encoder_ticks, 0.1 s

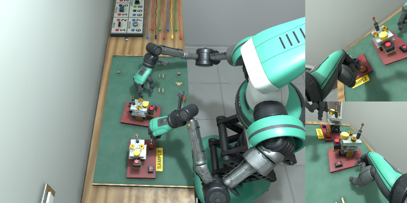R joints 48 31 -20 97 69 -87 -4, 541 -133 73, -19 25 -95, 75 66 3, 27, tips 15 17 125, 15 75 125, 7 44 74, -10 40 66, -21 39 60. L joints 56 32 -34 126 33 -111 50, 483 121 136, 3 -1 -100, -100 -2 -3, 0, tips 21 -44 80, 18 -47 124, 6 -44 75, -10 -40 66, -22 -38 60. Torso joints 218. Base. Camera 485 662 1157, 2 -57 -82, -100 -3 0
2593,2399,1824,3154,2830,1053,2005,27,15,17,125,15,75,125,7,44,74,-10,40,66,-21,39,60,2686,2412,1657,3487,2428,781,2615,0,21,-44,80,18,-47,124,6,-44,75,-10,-40,66,-22,-38,60,218,0,0,2048

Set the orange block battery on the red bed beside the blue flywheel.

2612,2406,1812,3148,2908,989,1867,28,15,17,125,15,75,125,6,44,74,-10,40,67,-21,39,59,2757,2521,1669,3505,2580,792,2631,0,21,-44,80,17,-48,125,7,-43,74,-10,-40,66,-22,-39,60,218,0,0,2048
